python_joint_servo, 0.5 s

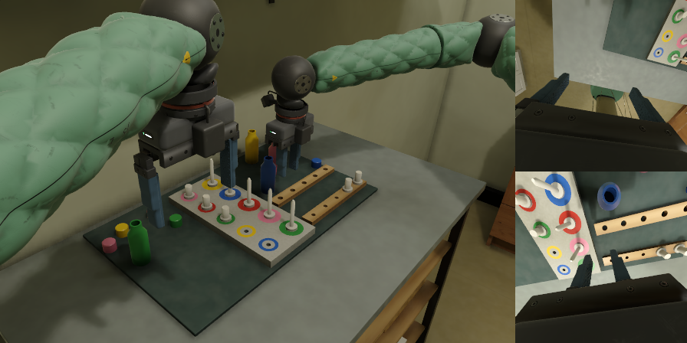R joints 103 42 -100 109 -82 85 -114, 735 -140 126, 0 0 -100, -1 -100 0, 33. L joints 118 57 -95 123 -67 97 -113, 596 239 302, 0 0 -100, 0 -100 0, 110. Torso joints 588. Base. Camera 236 523 610, 57 -64 -51, -74 -67 1
right.servo_j([1.796, 0.741, -1.753, 1.908, -1.433, 1.481, -1.989])
right.gripper.move(0.033)
left.servo_j([2.059, 1.000, -1.654, 2.148, -1.176, 1.698, -1.978])
left.gripper.move(0.110)
torso.move(0.588)
base.move(0.000, 0.000, 0.000)

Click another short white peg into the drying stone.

right.servo_j([1.822, 0.971, -1.779, 2.043, -1.451, 1.501, -2.081])
left.servo_j([2.059, 0.999, -1.655, 2.146, -1.177, 1.699, -1.979])
